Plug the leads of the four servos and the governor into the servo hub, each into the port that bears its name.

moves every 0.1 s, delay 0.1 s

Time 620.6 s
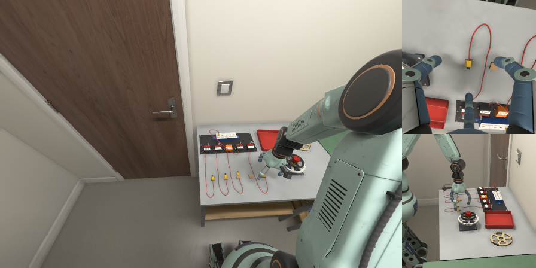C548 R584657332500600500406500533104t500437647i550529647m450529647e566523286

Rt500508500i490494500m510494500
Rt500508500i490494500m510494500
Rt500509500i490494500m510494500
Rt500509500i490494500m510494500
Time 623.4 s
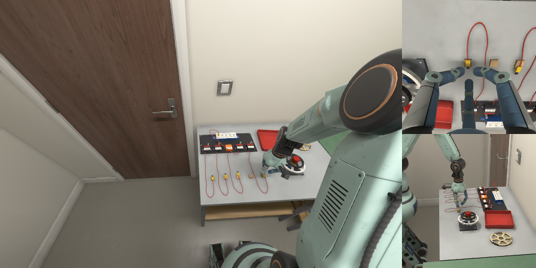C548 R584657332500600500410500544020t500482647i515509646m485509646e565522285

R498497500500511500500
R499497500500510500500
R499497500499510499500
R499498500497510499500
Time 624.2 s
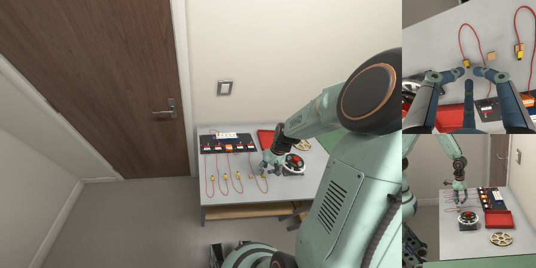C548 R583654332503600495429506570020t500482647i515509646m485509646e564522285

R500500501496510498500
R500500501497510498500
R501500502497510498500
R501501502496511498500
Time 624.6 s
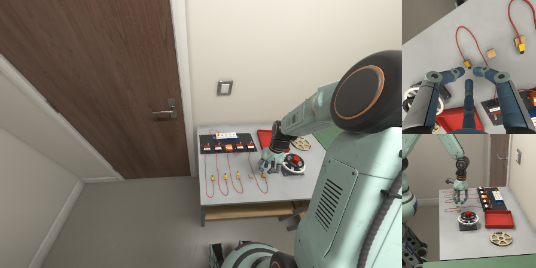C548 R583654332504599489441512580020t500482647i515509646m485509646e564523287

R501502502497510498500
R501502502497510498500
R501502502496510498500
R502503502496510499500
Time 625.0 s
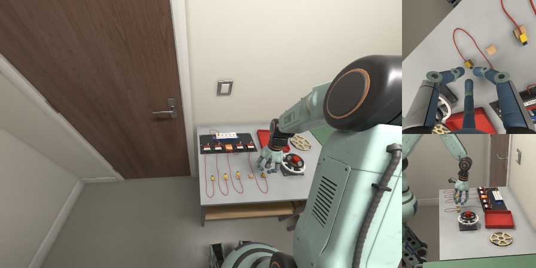C548 R583655333505598483455518588020t500482647i515509646m485509646e564525290

R503503502497510499500
R503503502497510498500
R502504502496510498500
R502504503496509498500
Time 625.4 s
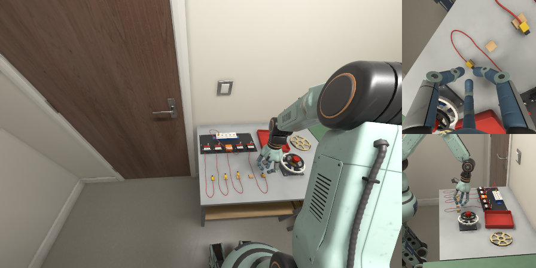C548 R584656333504597477469523592020t500482647i515509646m485509646e565528294

R503505503495509498500
R503505503494509498500
R503505503493508498500
R503505503493507498500
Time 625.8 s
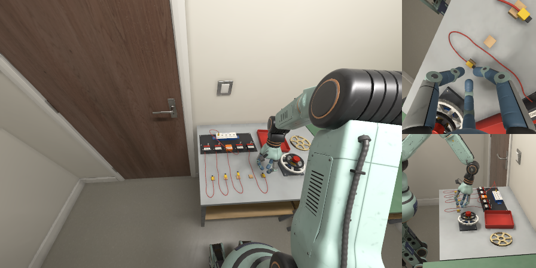C548 R586658335503595468483532593020t500482647i515509646m485509646e566533298

R503505503494507498500
R503504502495506498500
R502502501496504499500
hold
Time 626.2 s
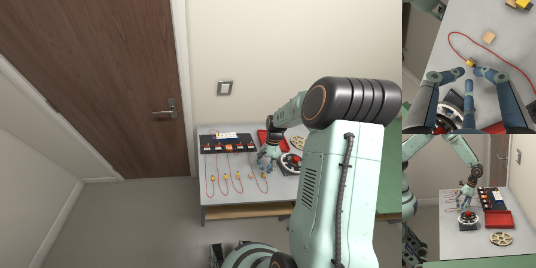C548 R587660335503591460493541591020t500482647i515509646m485509646e568538303

R500501501499501500500
hold
hold
hold
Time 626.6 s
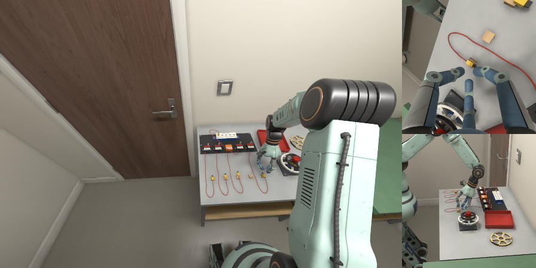C548 R587660335502591458494542591020t500482647i515509646m485509646e568540305

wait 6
R499502499t500505500i496498500m504498500
R497504499
R496504499t500505500i496498500m504498500
R496504499t500505500i496498500m504497500
R496505499t500504499i495497498m505497498
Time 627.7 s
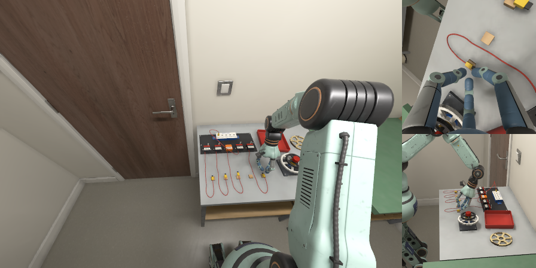C548 R586661335502591458494542590012t500487647i512507646m488507646e568540305

R496505499t500512494i485491491m515491491
R498505499t500503499i496497498m504498498
R500506498t500508496i491495494m509495494
R500506498t500498501i502501501m498501501
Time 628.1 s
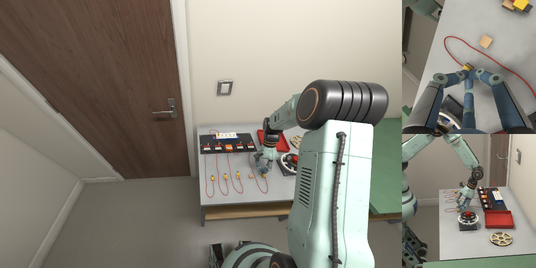C548 R584664335502591458494542591000t500492645i506503644m494503644e567541306

R500505498t500501500i499500500m501500500
R500502496
R500501492t500503498i496498498m504498498
R500500490t500498501i501501502m499501502
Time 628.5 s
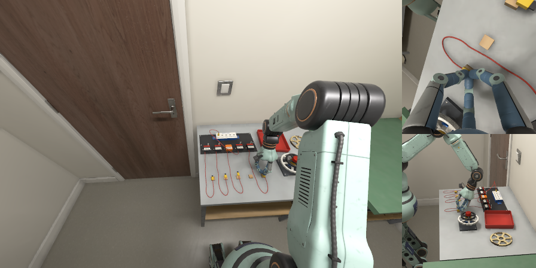C548 R584666333502591458494542591001t500492646i507504645m493504645e568541306

R500500490t500498501
R500500491
R500500491m498501501
R500500494
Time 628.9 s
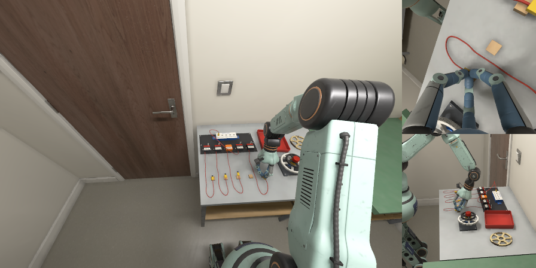C548 R584666329502591458494542591003t500490646i508505647m493504646e568539305

hold
hold
hold
Rt500487499i508504500m492504500
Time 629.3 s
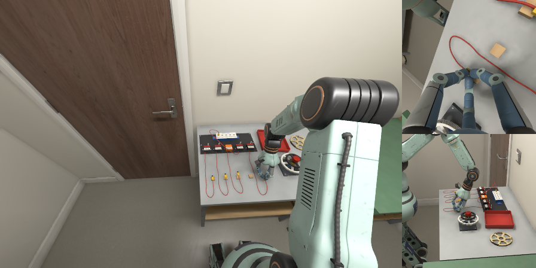C548 R584666328502591458494542591004t500490647i508505647m491505647e568539304

Rt500486500
Rt500485500m494504500
Rt500480501
Rt500479501
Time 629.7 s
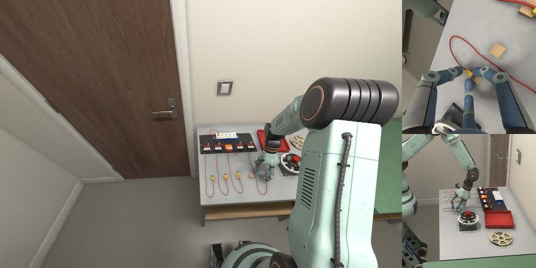C548 R584666328502591458494542591023t500477646i515509647m484509647e568539304

Rt500480500
hold
hold
hold
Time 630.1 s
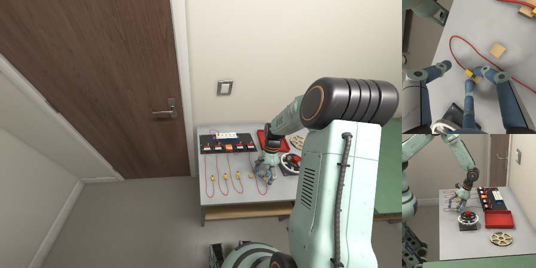C548 R584666328502591458494542591040t500453647i516509647m484510647e568539304

hold
R500501497505499500500
R501501494510499500500
R501500493512499501500
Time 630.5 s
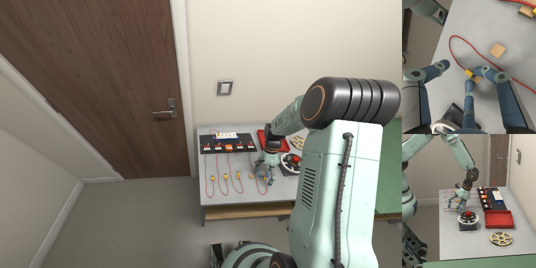C548 R584666327502592461494539592042t500451647i516509647m484510647e568537303

R500500494512498501500
R500500494513498501500
R500501493512499501500
R501502494
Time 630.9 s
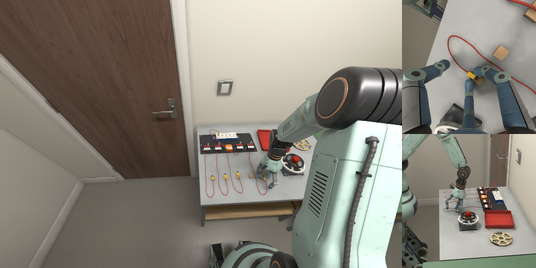C548 R584666325501598479491521597042t500451647i516509647m484510647e568530296

R500503496502500500500
R500503499
R500502500
hold
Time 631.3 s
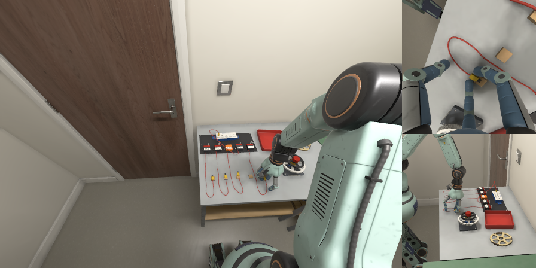C548 R585667323501599485491515598042t500451647i516509647m484510647e568529294

hold
hold
Ri494497500m506496500
hold
hold
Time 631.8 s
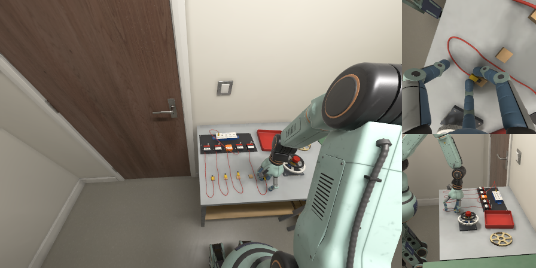C548 R585667323501599485491515598038t500451647i514508647m486508647e568529294

Ri497498499m503498499
Ri495497498m505498498
Ri493497497m507498498
Ri491497496m508498497
